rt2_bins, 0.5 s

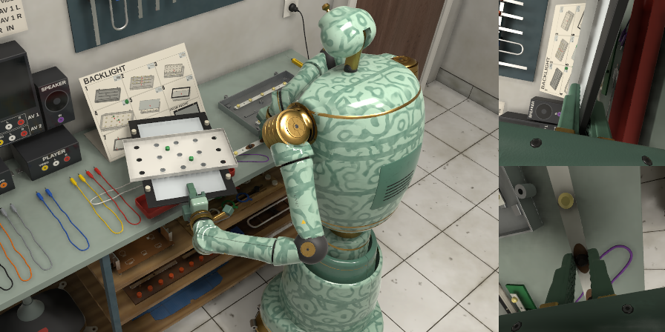R 401 22 60, 31 0 -95, -95 0 -31, 17. L 302 411 112, 93 -37 0, 0 1 -100, 7. Base. Camera -702 1100 1314, 55 -50 -67, -63 -77 6

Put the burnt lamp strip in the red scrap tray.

0 128 128 128 128 128 128 255 128 128 128 128 128 128 255 128 145 128
